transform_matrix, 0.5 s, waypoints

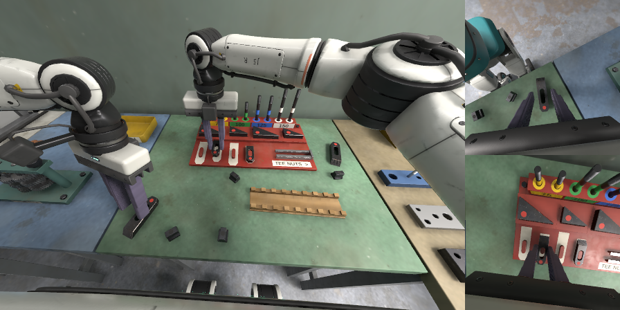R 502 74 47, 0 0 -100, 0 -100 0, 25. L 284 236 52, -24 8 -97, 33 94 0, 44. Base. Head 3 48. Camera 149 5 392, 67 3 -74, 5 -100 0
right matrix: 1.000 -0.001 -0.004 0.502 -0.001 -1.000 -0.004 0.074 -0.004 0.004 -1.000 0.047; gripper: 0.025
left matrix: -0.913 0.329 -0.244 0.284 0.318 0.944 0.082 0.236 0.257 -0.003 -0.966 0.052; gripper: 0.044
base: 0.000 0.000 0.000
head: 0.051 0.836

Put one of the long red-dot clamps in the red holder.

right matrix: 1.000 -0.001 -0.001 0.502 -0.001 -1.000 -0.001 0.073 -0.001 0.001 -1.000 0.041; gripper: 0.000
left matrix: -0.913 0.328 -0.244 0.284 0.318 0.945 0.081 0.235 0.257 -0.003 -0.966 0.044
head: 0.049 0.836
